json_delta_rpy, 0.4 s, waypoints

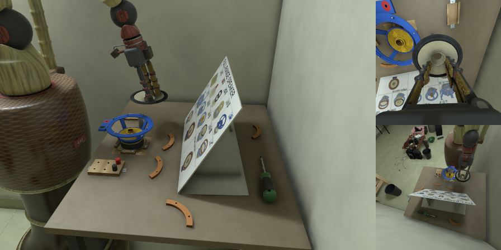R 424 160 146, 23 9 -97, -12 99 6, 40. Camera 828 -681 539, -26 83 -49, 95 30 -1

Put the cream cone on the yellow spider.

{"arm": {"position": {"x": -17.7, "y": -110.4, "z": -10.0}, "rotation": {"roll": 0.0, "pitch": 0.0, "yaw": -14.7}, "grip": 0.28}}
